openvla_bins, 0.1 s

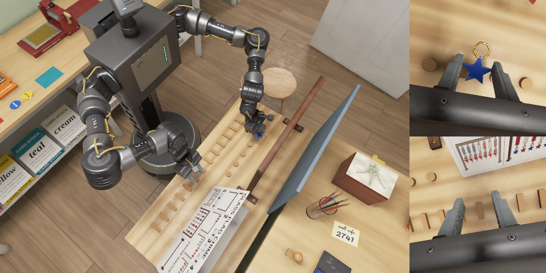R -33 167 1035, 35 63 69, -60 72 -35, 42. L 273 -8 1209, 38 63 67, -59 73 -35, 44. Base. Camera 1143, -2 -44 -90

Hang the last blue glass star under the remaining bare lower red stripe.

128 128 128 128 128 128 98 126 135 120 119 138 123 89 128 128 128
